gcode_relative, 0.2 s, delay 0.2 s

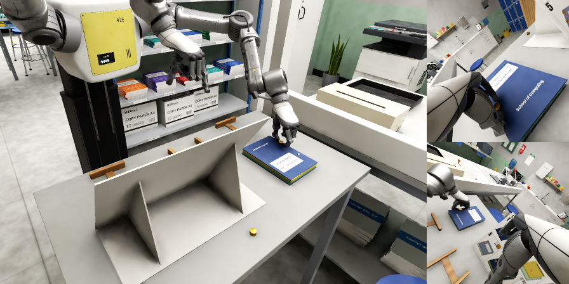R 585 -90 287, 0 0 -100, 98 18 0, 71, tips 9 -10 133, 17 107 136, 7 47 81, -11 43 72. L 785 192 30, 3 -2 -100, -87 50 -4, 14, tips 16 -30 122, 18 -72 123, 7 -47 73, -11 -44 64. Base. Camera 1054 -636 565, -48 69 -55, 81 59 4

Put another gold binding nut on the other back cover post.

T1 G91 G1 X0.0 Y0.0 Z0.0 A0.0 B0.0 C0.0 S71.9
T2 G91 G1 X-2.5 Y3.2 Z19.7 A-0.1 B0.0 C-0.8 S13.8
